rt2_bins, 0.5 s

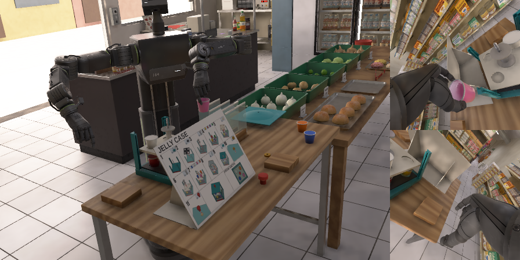R 574 -499 227, 0 1 -100, 91 42 0, 47, tips 13 -2 104, 13 80 105, 5 36 62, -8 34 55, -18 33 50. L 573 -16 297, 9 15 -98, -81 58 1, 30, tips 11 -10 104, 14 -68 105, 5 -38 53, -9 -36 47, -18 -35 43. Base. Camera 1938 -617 763, -86 35 -37, 40 91 -8

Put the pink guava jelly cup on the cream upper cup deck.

0 128 128 128 128 128 128 107 128 128 128 128 128 128 128 128 128 128 128 128 128 128 128 117 78 93 129 127 117 209 129 129 128 128 128 128 128 128 128 128 128 128 128 128 128 128 128 128
